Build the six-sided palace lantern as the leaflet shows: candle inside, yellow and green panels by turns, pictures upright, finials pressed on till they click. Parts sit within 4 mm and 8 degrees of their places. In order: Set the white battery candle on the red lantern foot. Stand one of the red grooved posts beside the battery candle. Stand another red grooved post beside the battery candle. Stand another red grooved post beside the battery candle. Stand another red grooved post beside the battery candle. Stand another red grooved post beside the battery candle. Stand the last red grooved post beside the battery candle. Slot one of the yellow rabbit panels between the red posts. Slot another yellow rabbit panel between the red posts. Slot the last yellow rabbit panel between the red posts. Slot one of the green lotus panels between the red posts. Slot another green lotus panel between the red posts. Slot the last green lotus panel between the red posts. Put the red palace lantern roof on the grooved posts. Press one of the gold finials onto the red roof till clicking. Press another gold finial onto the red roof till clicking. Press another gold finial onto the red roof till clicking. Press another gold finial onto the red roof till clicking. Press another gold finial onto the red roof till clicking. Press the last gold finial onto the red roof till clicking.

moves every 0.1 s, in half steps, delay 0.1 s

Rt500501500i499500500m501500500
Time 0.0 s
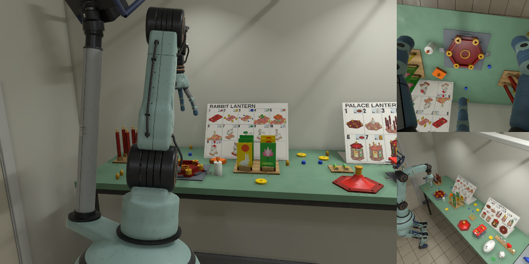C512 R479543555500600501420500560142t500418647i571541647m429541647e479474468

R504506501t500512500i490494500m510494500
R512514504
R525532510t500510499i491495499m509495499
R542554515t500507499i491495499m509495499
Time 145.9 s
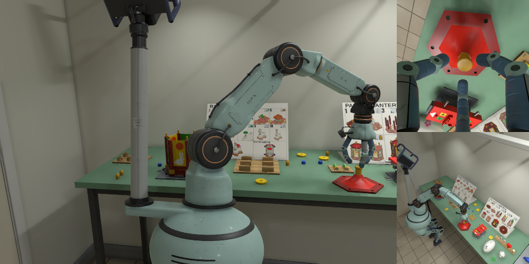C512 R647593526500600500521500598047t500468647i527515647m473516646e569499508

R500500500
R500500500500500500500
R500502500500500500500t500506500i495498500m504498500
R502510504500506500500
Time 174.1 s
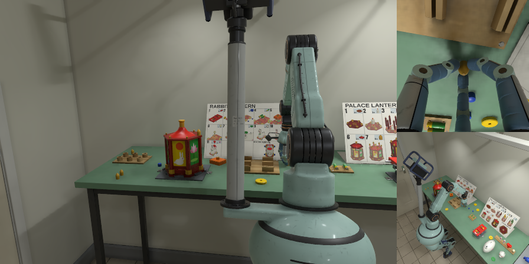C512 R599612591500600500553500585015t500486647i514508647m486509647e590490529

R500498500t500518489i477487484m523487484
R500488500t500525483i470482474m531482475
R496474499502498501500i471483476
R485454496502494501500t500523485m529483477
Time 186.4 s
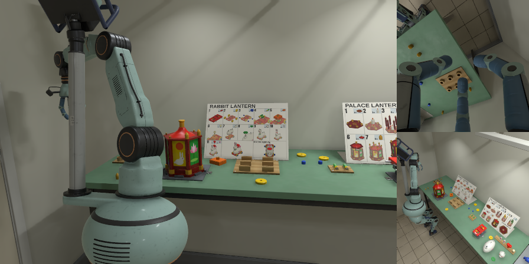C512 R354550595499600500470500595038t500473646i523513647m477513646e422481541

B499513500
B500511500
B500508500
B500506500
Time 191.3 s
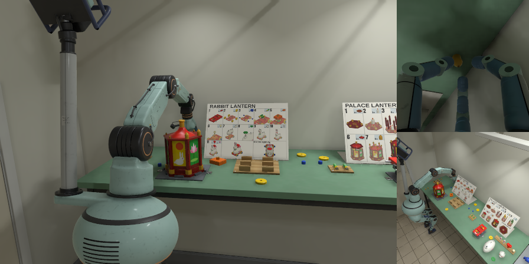C512 R484607678504598519521480596030t500477646i520512647m480512646e461521585

R505528497t500504500i495497500m504498500
R502522497t500504500i495497500m504498500
R500516497t500504500i495497500m504498500
Rt500504500i495497499m504498500
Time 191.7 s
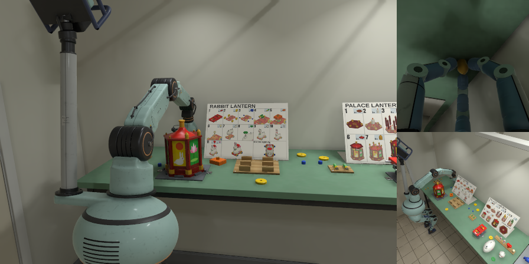C512 R484612677504598518521482596020t500482646i514508647m484509646e462524586

Rt500504500i495497499m504498500
Rt500502500i497498500m504497500
Rt500508496i489493493m512493493
Rt500518490i477487483m523487484
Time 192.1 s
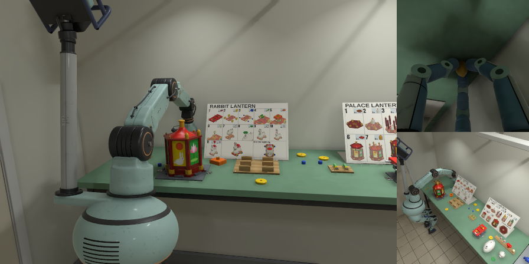C512 R484612677504598518521482596014t500484647i511507647m486508647e462524586

Rt500525484i469483474m530483475
R500496500i471484476m528483477
R501486498
R501466488500498500500m527483478
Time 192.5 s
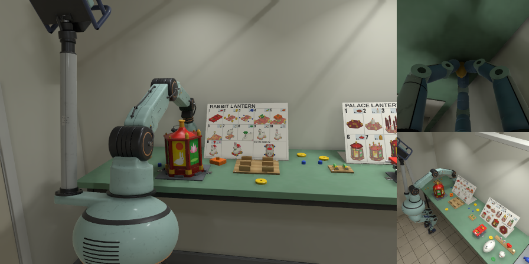C512 R484611677504598518521482596009t500486645i509506645m489507645e462524586

R503450474497494500500i473483477
R505436451497490500500
R508430432499488502500
R506430421499486502500
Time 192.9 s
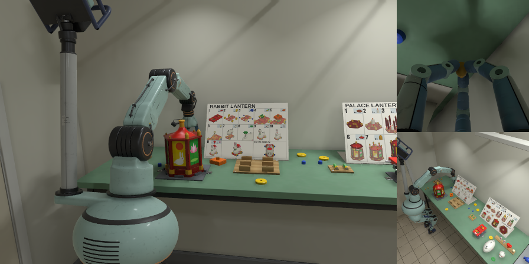C512 R485600669503598517516483597009t500486645i509505645m489507645e462514581

R507436417497484500500
R510440413496484499500
R510442409496484499500
R509446408496482502500
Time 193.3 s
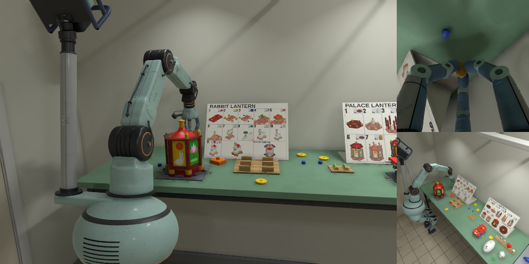C512 R487585649501599516503484599009t500486645i509505645m489507645e460492562

R510448406496482502500
R510452406496484499500
R509452405496484499500
R508454402496482502500
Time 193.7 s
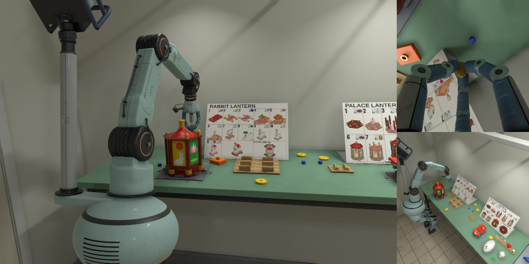C512 R489574628499599515490485598009t500486645i509505645m489507645e457480545

R511456402496480502500
R511458405496482499500
R509462408496484499500m526482478
R508470415496484499500
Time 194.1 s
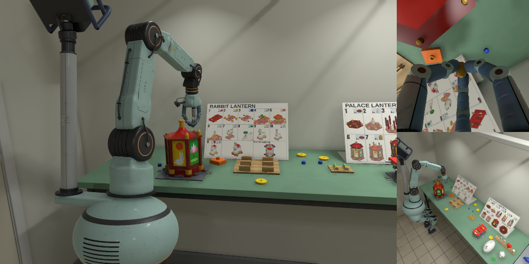C512 R490566610497599513479486597009t500486645i509505645m489507645e453474533

R508480432496486499500
R505492455497490500500
R504500475
R503502490
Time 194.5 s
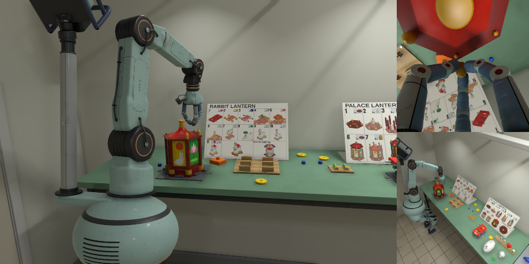C512 R491563596496599512470488595009t500486645i509505645m489507645e447470522

hold
hold
R500500500
R500502497i474482478m526482478
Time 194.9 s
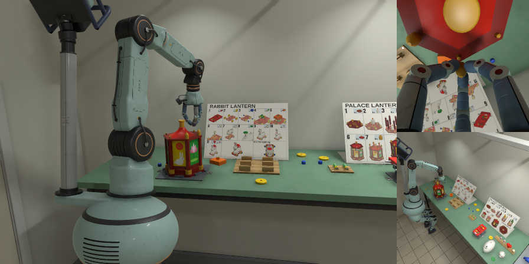C512 R492563596496599511470488595009t500486645i509505645m489507645e447470522

R500506497
R500508497
R500510497
R500510497
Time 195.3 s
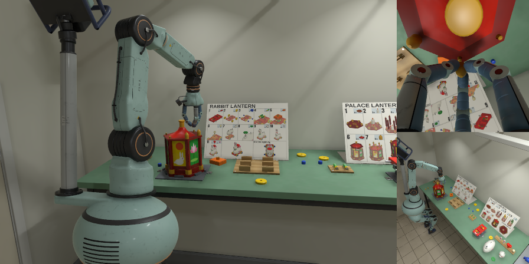C512 R491565595496599511470488595009t500486645i509505645m489507645e447470523

R498508499
R500508500
R500510500
R500510500
